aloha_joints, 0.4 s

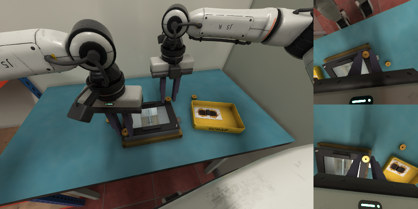R joints 106 44 -98 104 -78 91 -111, 449 -194 74, 0 0 -100, -18 -98 0, 33. L joints 102 14 -90 105 -78 90 -110, 361 -5 74, 0 0 -100, 37 93 0, 23. Torso joints 237. Base. Camera 144 -28 406, 64 -24 -73, -36 -93 0
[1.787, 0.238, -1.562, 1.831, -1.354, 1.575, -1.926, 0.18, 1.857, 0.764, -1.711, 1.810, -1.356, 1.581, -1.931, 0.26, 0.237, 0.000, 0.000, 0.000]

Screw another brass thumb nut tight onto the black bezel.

[1.739, 0.238, -1.514, 1.833, -1.388, 1.620, -2.614, 0.30, 1.823, 0.766, -1.670, 1.809, -1.375, 1.603, -2.626, 0.11, 0.237, 0.000, 0.000, 0.000]
